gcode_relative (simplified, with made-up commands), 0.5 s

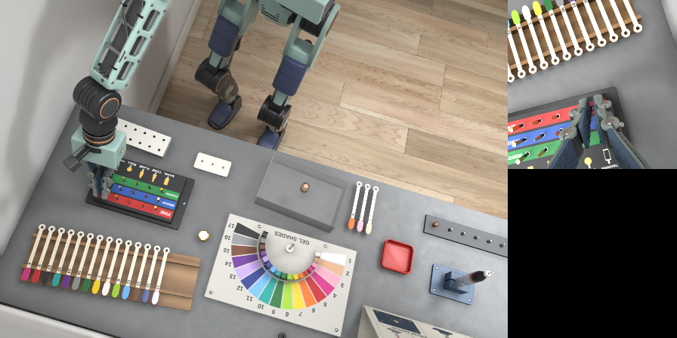R 751 -33 69, 33 9 -94, 28 -96 1, 7. Base. Camera 942 356 1161, -37 -10 -92, -53 84 11

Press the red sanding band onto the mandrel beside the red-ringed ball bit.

G91 G1 X0.5 Y0.0 Z-4.6 A-0.1 B0.3 C0.0 S22.2
